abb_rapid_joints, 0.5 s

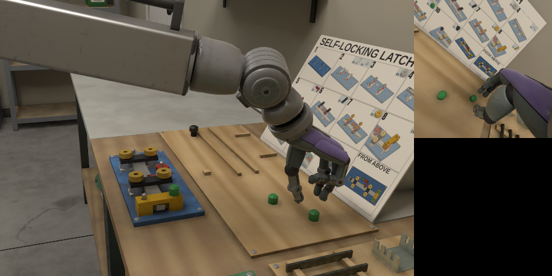R joints -45 80 300 16 -45 -26, 624 655 55, 0 0 -100, 44 90 0, 26, tips 15 27 122, 23 68 123, 7 68 123, -9 31 78, -18 32 70. Torso joints 705. Base. Camera 919 89 376, -64 68 -35, 72 69 3
MoveAbsJ [-45.4,79.5,300.4,15.8,-45.1,-26.4], vmax, fine, tool0;
g_MoveTo 26.3;
Set_thumb [15.0,26.7,122.4];
Set_index [23.5,68.2,123.1];
Set_middle [6.6,67.8,122.6];
Set_ring [-8.5,31.4,78.3];
Set_little [-18.0,32.3,70.2];
Set_torso [704.7];
Set_base [0.0,0.0,0.0];

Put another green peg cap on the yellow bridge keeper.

MoveAbsJ [-46.1,77.0,319.2,16.0,-42.4,-26.5], vmax, fine, tool0;
g_MoveTo 17.7;
Set_thumb [15.0,33.7,122.4];
Set_index [23.5,62.2,123.1];
Set_middle [6.6,63.8,123.6];
Set_ring [-8.5,31.2,77.8];
Set_little [-17.7,32.6,70.8];
Set_base [0.1,-0.1,0.0];
